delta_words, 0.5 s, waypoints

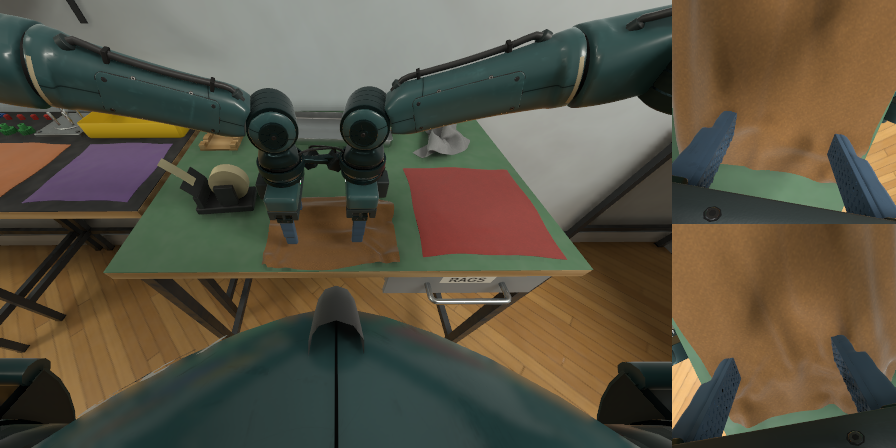R 40 359 314, 0 100 5, 0 -5 100, 73. L -82 359 310, 0 100 6, -1 6 -100, 73. Base. Head 0 50. Camera 1226, 0 77 64, 100 0 0

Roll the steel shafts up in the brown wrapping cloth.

R right 20 up 22 away 38 tipnear 3 tipright 1 open 13 L left 16 up 22 away 38 tipnear 3 open 12 B500500500 E501500
